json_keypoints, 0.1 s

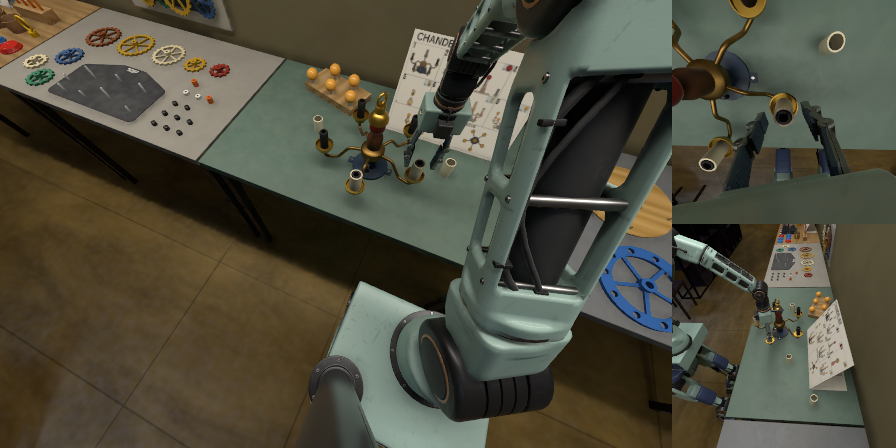R 488 136 149, 0 0 -100, 29 -96 0, 60. Base. Camera -25 160 683, 40 18 -90, 42 -91 0
{"arm": {"points": [487.8, 135.6, 268.6, 475.9, 174.5, 148.8, 499.5, 97.9, 148.4]}, "base": [0.0, 0.0, 0.000]}

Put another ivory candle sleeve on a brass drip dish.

{"arm": {"points": [520.1, 133.3, 282.9, 508.9, 172.8, 163.0, 529.7, 94.2, 162.8]}}
